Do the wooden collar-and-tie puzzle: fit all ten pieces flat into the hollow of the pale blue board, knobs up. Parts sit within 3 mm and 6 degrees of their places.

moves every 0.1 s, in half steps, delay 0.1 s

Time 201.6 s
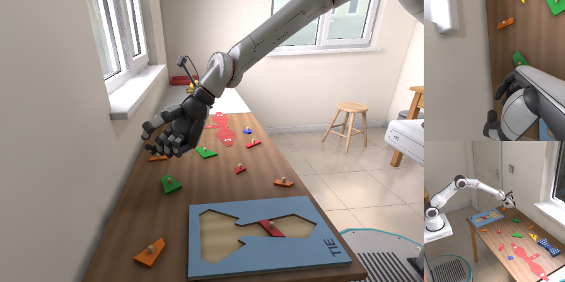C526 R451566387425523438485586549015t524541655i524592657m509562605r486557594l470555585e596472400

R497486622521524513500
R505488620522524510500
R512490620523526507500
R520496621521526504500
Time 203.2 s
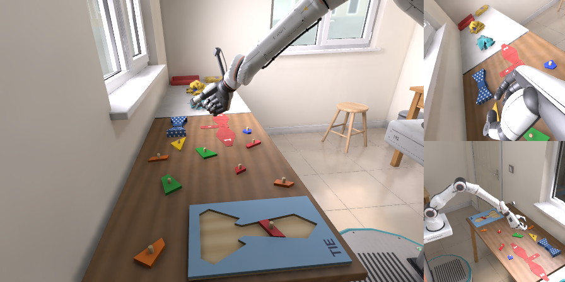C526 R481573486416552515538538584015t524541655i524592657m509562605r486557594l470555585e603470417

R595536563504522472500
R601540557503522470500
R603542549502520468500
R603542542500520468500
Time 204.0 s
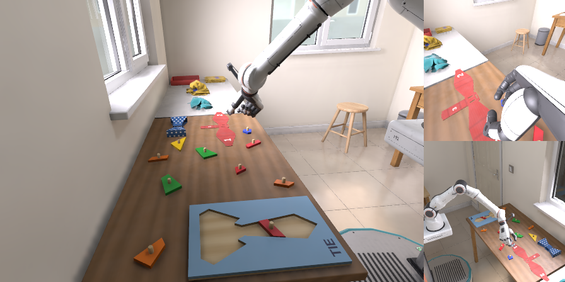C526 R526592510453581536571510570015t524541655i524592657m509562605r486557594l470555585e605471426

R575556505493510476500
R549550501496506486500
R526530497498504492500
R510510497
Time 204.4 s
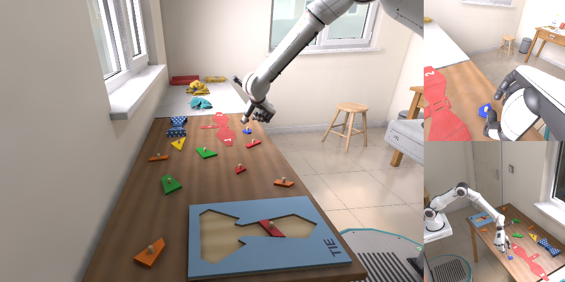C526 R543604512470589535577501564015t524541655i524592657m509562605r486557594l470555585e603476430

hold
hold
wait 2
R501498497
hold
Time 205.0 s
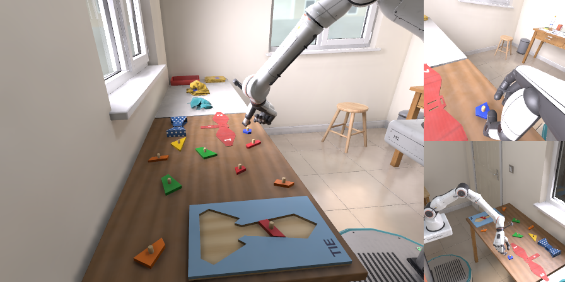C526 R544606512472590534578500563015t524541655i524592657m509562605r486557594l470555585e603477430

hold
hold
R502508499
R502516499
hold
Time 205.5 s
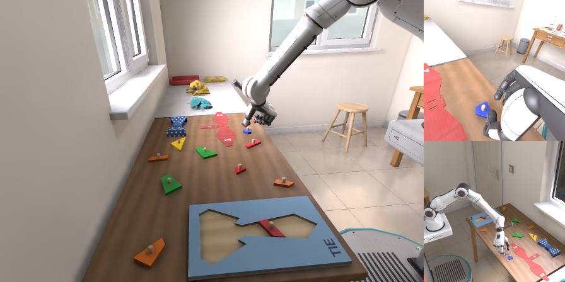C526 R544607512472590534578500563015t524541655i524592657m509562605r486557594l470555585e602477430

R502500499
hold
hold
R497504506
R493510516
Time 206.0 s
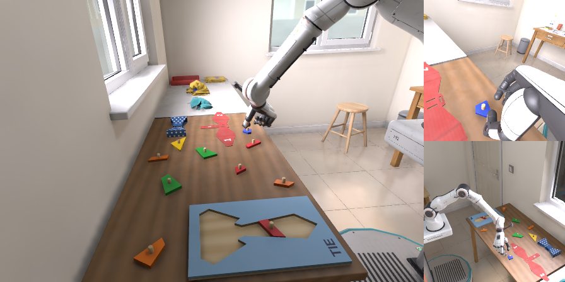C526 R544608512472590534578500563015t524541655i524592657m509562605r486557594l470555585e602478430

R491522524
R487530526t500503500i500497500
R489528520t500505500i501495500
R494520510
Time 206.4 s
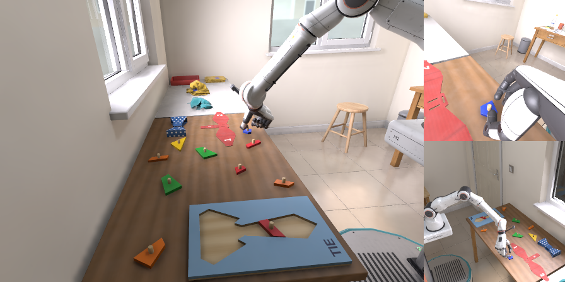C526 R541613517472590534578500563014t524541655i524592657m509562605r486557594l470555585e600485433

R498508504t500503500i501495500
Rt500502500i500495500
R502498499i500495500
Rt500503500i500495500
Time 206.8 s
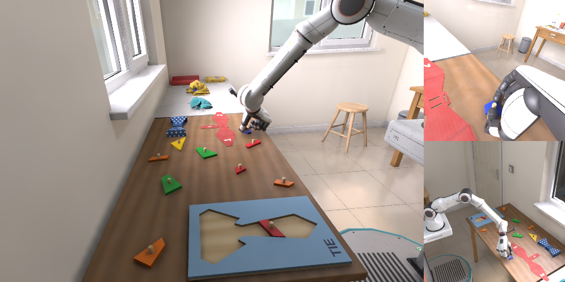C526 R540616518472590534578500563006t524546655i525586657m509562605r486557594l470555585e599488434

Rt500503500i501495500
R502496499t500504500i501495500
R502490499t500504500i501495500
R502482499t500500499i500499499
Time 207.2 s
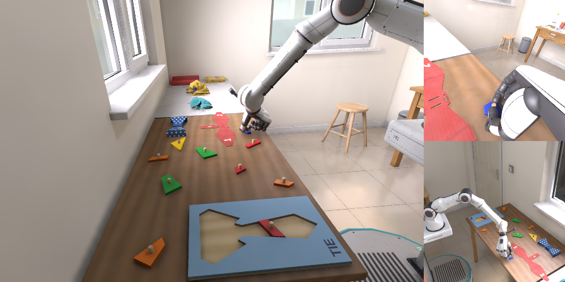C526 R540616518472590534578500563001t524549655i526580657m509562605r486557594l470555585e599488435

R502470499t500502498i500497498m500500498r500500498l500500498
R502464499t501505496i501495496m500499495r500500496l500500496
R502466499t501507497i501494497r500500496l501500496
R502478499i501494497m500500495r500500496l501501496
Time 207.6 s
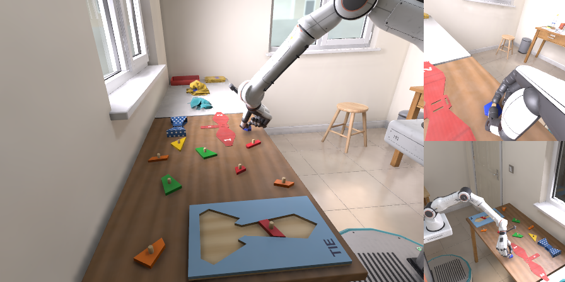C526 R540611518472589535578500563000t524550654i526579656m509562603r486557592l470555583e600484434

R502490499m500500495r500500496l501501496
Rt501506498r500500496
Rm500500496r500501496l500501497
Rm500500496r500501496l500501497
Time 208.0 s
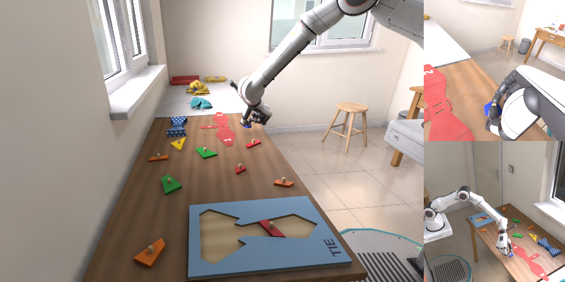C526 R540608518472590534578500563000t524550654i526579656m509561597r486557587l470556578e601482433

R501496497
R501486497500498500500m500501496r499501496l500501497
R501474490500496500500
R496470470500488500500
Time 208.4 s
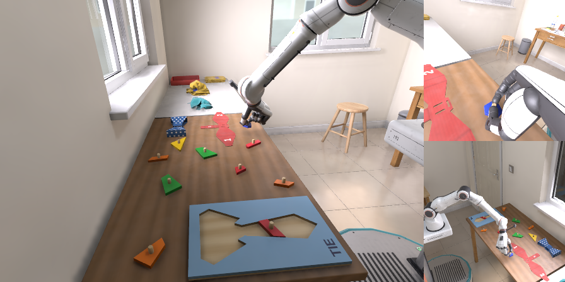C526 R540607518472590534577500564000t525551654i526579656m509562592r486558583l470558575e601482433

R491474445500476500500m500502498r500502498l500501498
R486484420500464500500
R484492401500456500500
R482498390500452500500
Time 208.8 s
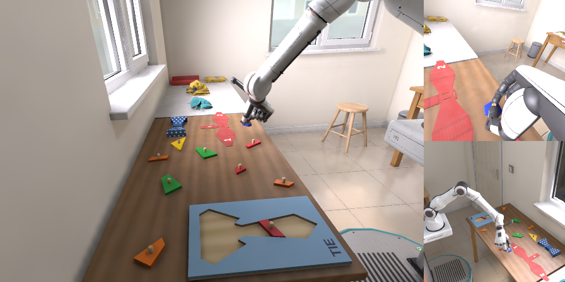C526 R538602507466590529565500576000t525551654i526579656m509564589r486560580l469559572e605472427

R481500388500450500500
R478498388498450501500
R478498388498450501500
R478498388498448501500
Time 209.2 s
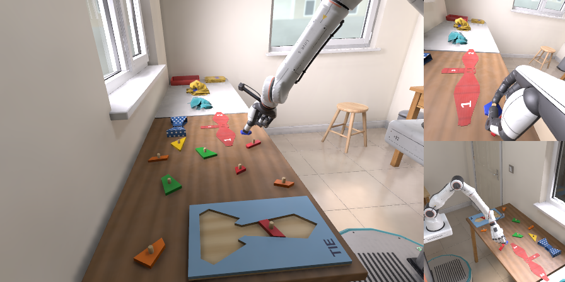C526 R533602482459590515533499594000t525551654i526579656m509564589r486560579l469559572e609463417

R477500386498448501500
R478498388497450502500
R477498386497448502500
R476496391498448501500
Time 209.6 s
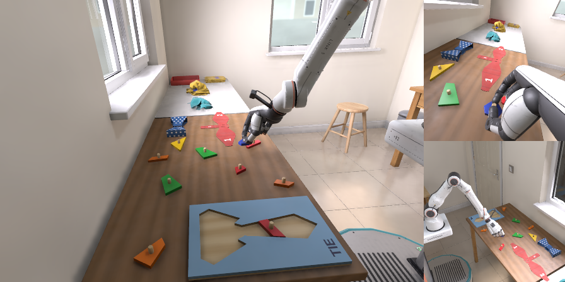C526 R528602456456590498495499600000t525551654i526579656m509564589r486560579l469559572e612458410

R475496390498448501500
R474498388497448502500
R474498388497448502500
R473496391497448502500
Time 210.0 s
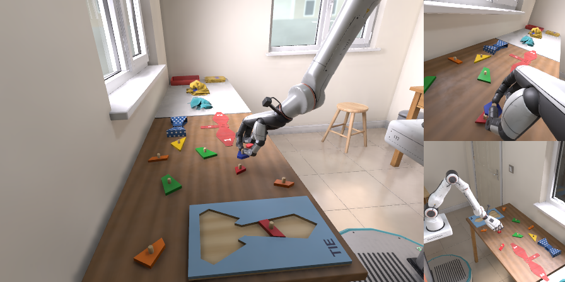C526 R523603430461590482457499590000t525551654i526579656m509564589r486560579l469559572e613455404

R474496388497448502500
R473496386497448502500
R473496386497448502500
R471494387497448502500
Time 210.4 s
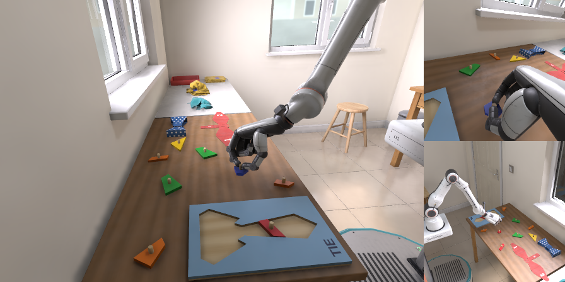C526 R518603405471590468426500568000t525551654i526579656m509564589r486560579l469559572e612456400

R472496389497450502500
R472496393497450502500
R473496395496452500500
R475496401496456500500
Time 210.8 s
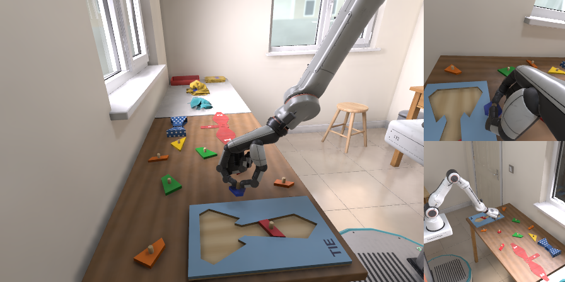C526 R514603379485590460407500536000t525551654i526579656m509564589r486560579l469559572e609458396

R475500406497458502500
R481512423497464502500
R486524444497474502500
R492528470497486502500
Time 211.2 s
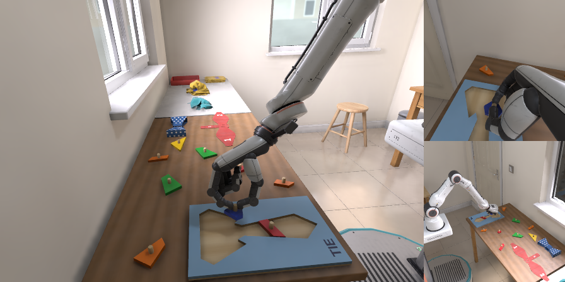C526 R510604359499590457400501505000t525551654i526579656m509564589r486560579l469559572e603463392

R495524491
R497514502
hold
hold
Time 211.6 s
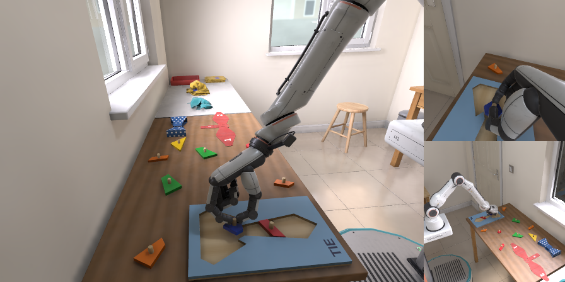C526 R509610355501590456400501499000t525551654i526579656m509564589r486560579l469559572e599468391

hold
R500498500
hold
R503500501
R504502502
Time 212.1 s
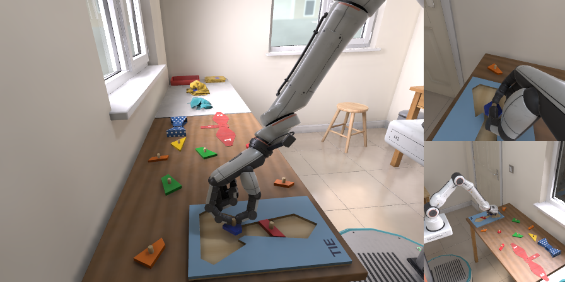C526 R509610355501589455400500499000t525551654i526579656m509564589r486560579l469559572e599469391

R504506502500498500500
R504506502502498499500
R503508501
R503512501
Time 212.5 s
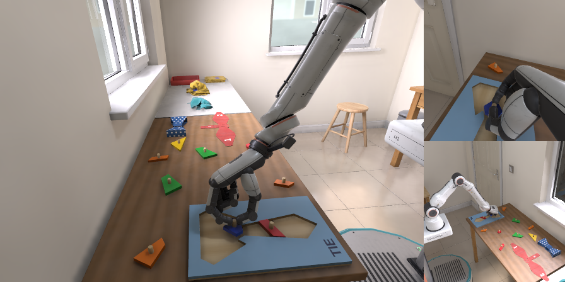C526 R509611355501590456400501498000t525551654i526579656m509564589r486560579l469559572e598469391

R504514502
R508512502
R507508500
hold
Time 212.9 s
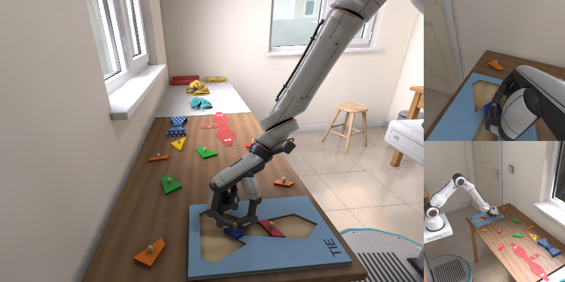C526 R510614356502590456400501498000t525551654i526579656m509564589r486560579l469559572e597471391

hold
hold
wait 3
R504498502
hold
